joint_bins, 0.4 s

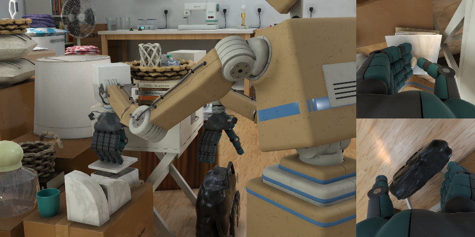R joints 57 -1 71 5 -116 -72, 614 -84 400, -17 0 -99, 0 100 0, 156, tips 0 -96 181, 43 93 184, 14 93 184, -14 93 184, -43 93 184. L joints 54 35 71 32 -107 124, 681 391 457, 1 0 -100, 50 -86 0, 10, tips 0 17 176, 43 -20 182, 14 -20 182, -14 -20 182, -43 -20 182. Torso joints 126. Camera -876 1029 982, 84 -50 -22, -52 -86 -2

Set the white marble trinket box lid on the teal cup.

128 128 128 128 128 128 255 128 128 128 128 128 128 128 128 128 128 128 128 128 128 128 128 129 129 129 126 129 0 128 128 128 128 128 128 128 128 128 128 128 128 128 128 128 128
